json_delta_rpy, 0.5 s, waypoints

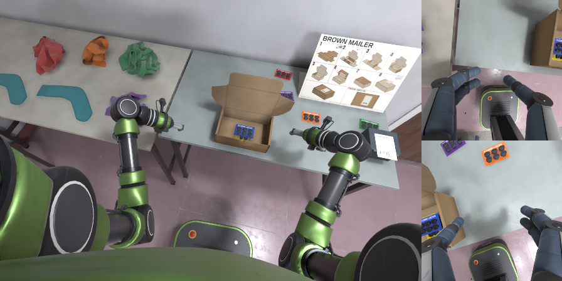R 542 -302 910, 44 -7 -90, -31 -95 -7, 99, tips 0 -59 145, 12 57 146, -12 58 146. L 502 239 914, 34 -15 -93, -5 -99 14, 39, tips 0 29 145, 12 -28 147, -12 -27 146. Base. Camera 96 11 1642, 46 8 -89, 17 -99 0

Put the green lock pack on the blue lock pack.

{"right": {"position": {"x": -41.5, "y": -158.6, "z": 2.6}, "rotation": {"roll": 5.3, "pitch": 4.4, "yaw": -13.1}, "thumb": {"thumb_x": 0.0, "thumb_y": -0.3, "thumb_z": 0.0}, "index": {"index_x": 0.0, "index_y": 0.1, "index_z": -0.5}, "middle": {"middle_x": 0.0, "middle_y": 0.3, "middle_z": 0.1}}, "left": {"position": {"x": 0.0, "y": -0.7, "z": 0.2}, "rotation": {"roll": 0.1, "pitch": 0.0, "yaw": 0.0}, "thumb": {"thumb_x": 0.0, "thumb_y": -0.1, "thumb_z": 0.0}, "index": {"index_x": 0.0, "index_y": 0.4, "index_z": -0.1}, "middle": {"middle_x": 0.0, "middle_y": 0.5, "middle_z": -0.1}}}
